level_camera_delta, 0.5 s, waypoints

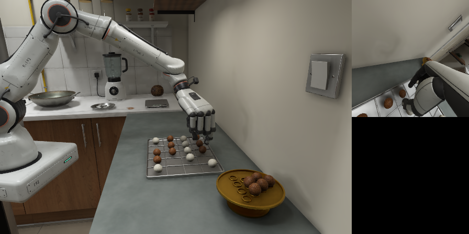R 92 328 808, 1 100 -1, 64 -1 -77, 22, tips 21 36 177, 22 97 178, 8 61 106, -14 57 94, -30 55 84. Base. Camera 397, 0 29 96, 100 2 0

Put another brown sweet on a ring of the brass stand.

R499501504501500501501t500500500i500500500m500500500r500500500l500500500 B501500500
